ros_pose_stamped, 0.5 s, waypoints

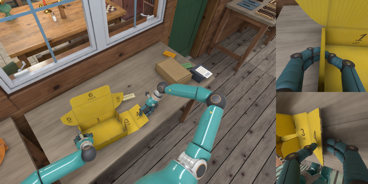R 487 -303 36, 6 51 -86, -13 -85 -52, 26, tips 0 -22 145, 12 21 146, -12 21 146. L 573 84 48, 74 -9 -67, -13 -99 -1, 3, tips 0 11 143, 12 -10 144, -12 -10 144. Base. Camera 74 113 1006, 47 -40 -79, -61 -79 4
right_pose: {position: {x: 0.4868, y: -0.3032, z: 0.0356}, orientation: {x: -0.961, y: 0.071, z: -0.013, w: 0.268}}
right_gripper: {position: 0.0258}
right_thumb: {thumb_x: 0.0000, thumb_y: -0.0221, thumb_z: 0.1453}
right_index: {index_x: 0.0115, index_y: 0.0207, index_z: 0.1461}
right_middle: {middle_x: -0.0115, middle_y: 0.0208, middle_z: 0.1464}
left_pose: {position: {x: 0.5730, y: 0.0842, z: 0.0483}, orientation: {x: 0.912, y: -0.059, z: 0.406, w: 0.023}}
left_gripper: {position: 0.0032}
left_thumb: {thumb_x: 0.0000, thumb_y: 0.0106, thumb_z: 0.1431}
left_index: {index_x: 0.0115, index_y: -0.0096, index_z: 0.1444}
left_middle: {middle_x: -0.0115, middle_y: -0.0099, middle_z: 0.1443}
base: {forward: 0.0000, left: 0.0000, turn_left: 0.000}

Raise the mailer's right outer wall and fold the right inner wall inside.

right_pose: {position: {x: 0.4931, y: -0.2598, z: 0.0723}, orientation: {x: -0.956, y: 0.072, z: -0.016, w: 0.286}}
right_thumb: {thumb_x: 0.0000, thumb_y: -0.0221, thumb_z: 0.1451}
right_index: {index_x: 0.0115, index_y: 0.0211, index_z: 0.1462}
right_middle: {middle_x: -0.0115, middle_y: 0.0213, middle_z: 0.1463}
left_pose: {position: {x: 0.5734, y: 0.0853, z: 0.0461}, orientation: {x: 0.912, y: -0.058, z: 0.405, w: 0.023}}
left_gripper: {position: 0.0002}
left_thumb: {thumb_x: 0.0000, thumb_y: -0.0102, thumb_z: 0.1312}
left_index: {index_x: 0.0115, index_y: 0.0037, index_z: 0.1383}
left_middle: {middle_x: -0.0115, middle_y: 0.0013, middle_z: 0.1402}
base: {forward: 0.0001, left: 0.0000, turn_left: 0.000}
